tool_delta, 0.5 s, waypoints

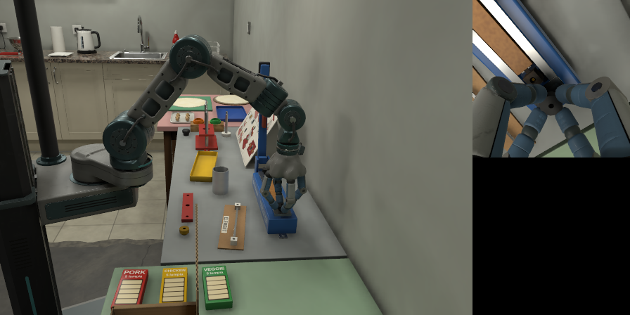R 149 522 921, 0 100 0, 21 0 -98, 22, tips 0 -20 157, 20 0 157, 0 21 157, -21 0 157. Base. Camera 608, 1 39 92, 100 -3 0

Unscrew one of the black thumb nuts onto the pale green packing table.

R500500499500500370485t500509496i485500493m500485493r514500493 B500500500
